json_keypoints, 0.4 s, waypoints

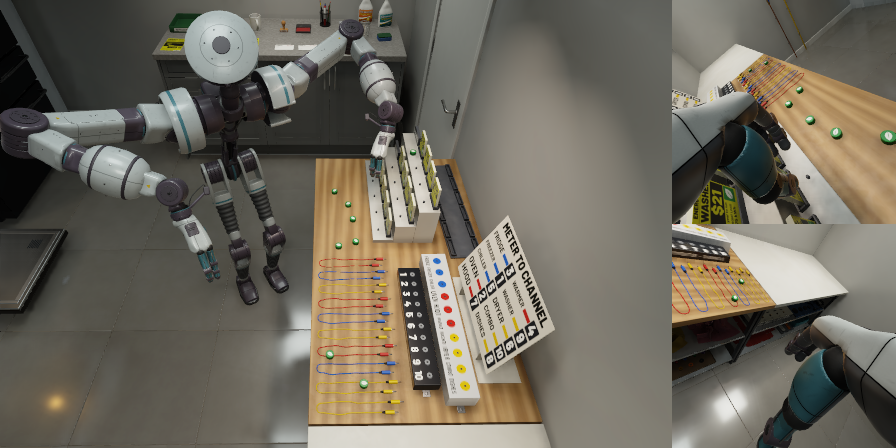R 578 -308 1097, 0 0 -100, 100 0 0, 119, tips 21 -14 152, 30 130 154, 6 130 155. L 383 504 1010, 3 -3 -100, -72 69 -4, 38, tips 21 -29 153, 30 -87 155, 6 -87 154. Base. Camera 1521 -386 2194, -58 35 -73, 51 86 1
{"right": {"points": [578.4, -307.8, 1217.3, 509.0, -307.9, 1097.3, 648.0, -308.1, 1097.4], "thumb": [21.3, -13.6, 151.9], "index": [30.0, 129.6, 153.6], "middle": [5.7, 130.3, 154.5]}, "left": {"points": [379.3, 508.4, 1129.8, 361.9, 524.4, 1008.7, 403.4, 484.5, 1011.1], "thumb": [21.2, -28.8, 152.9], "index": [30.3, -86.7, 154.9], "middle": [5.6, -86.8, 154.4]}, "base": [0.0, 0.0, 0.000]}

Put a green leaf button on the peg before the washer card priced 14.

{"right": {"points": [578.5, -307.8, 1217.1, 509.0, -307.7, 1097.1, 648.0, -307.8, 1097.1]}, "left": {"points": [372.1, 378.0, 1022.8, 358.9, 398.0, 901.7, 392.3, 351.3, 904.0], "thumb": [21.2, -28.4, 152.9], "index": [30.3, -86.5, 154.8], "middle": [5.7, -86.6, 154.4]}, "base": [0.1, 0.0, 0.000]}
